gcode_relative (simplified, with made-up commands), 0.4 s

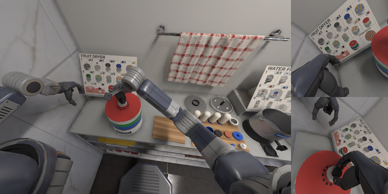R 444 172 1062, 0 1 -100, 65 76 0, 26, tips 15 27 125, 24 68 125, 6 68 125, -10 43 56, -22 42 51. L 428 414 1073, 0 0 -100, -100 -7 0, 69, tips 15 -5 124, 24 -88 125, 6 -89 125, -10 -40 66, -21 -39 59. Base. Head 5 50. Camera 109 9 1501, 64 6 -77, 9 -100 0

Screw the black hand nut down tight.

T1 G91 G1 X0.2 Y0.6 Z-0.1 A-0.4 B-0.1 C-43.4 S11.6
T2 G91 G1 X0.0 Y0.3 Z-0.2 A0.0 B0.0 C0.0 S68.7
